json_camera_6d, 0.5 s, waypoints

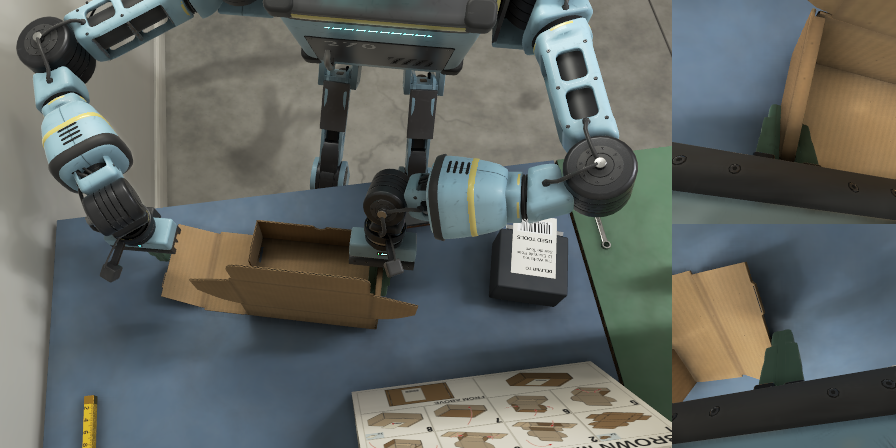R -318 56 1133, 10 39 91, -99 -7 14, 0. L 77 115 1116, -3 76 65, -99 -10 6, 9. Base. Camera 1098, -3 -39 -92
{"right": {"position": [-0.318, 0.056, 1.133], "rotation": [-0.122, 0.916, -0.382, -0.987, -0.073, 0.140], "gripper": 0.000}, "left": {"position": [0.077, 0.115, 1.116], "rotation": [-0.111, 0.648, -0.754, -0.993, -0.097, 0.063], "gripper": 0.009}, "base": [0.000, 0.000, 0.000]}

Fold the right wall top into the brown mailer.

{"right": {"position": [-0.266, 0.051, 1.103], "rotation": [-0.122, 0.914, -0.387, -0.914, 0.048, 0.403], "gripper": 0.000}, "left": {"position": [0.077, 0.118, 1.123], "rotation": [-0.110, 0.623, -0.775, -0.993, -0.095, 0.064], "gripper": 0.000}, "base": [-0.001, 0.000, 0.000]}
